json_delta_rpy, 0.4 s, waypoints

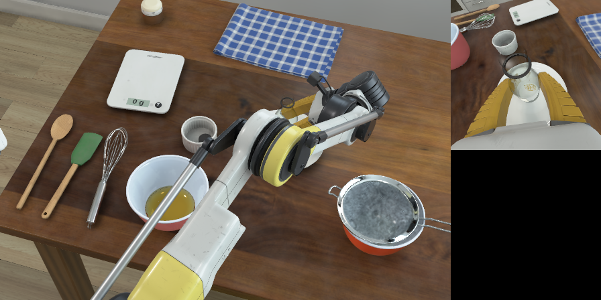R 469 -549 831, 53 47 -71, 67 -74 0, 54. Camera -349 39 2026, 54 -29 -79, -48 -88 -1

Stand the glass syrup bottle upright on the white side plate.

{"arm": {"position": {"x": -0.5, "y": -0.6, "z": -0.9}, "rotation": {"roll": -0.2, "pitch": 0.2, "yaw": 0.0}, "grip": 0.76}}
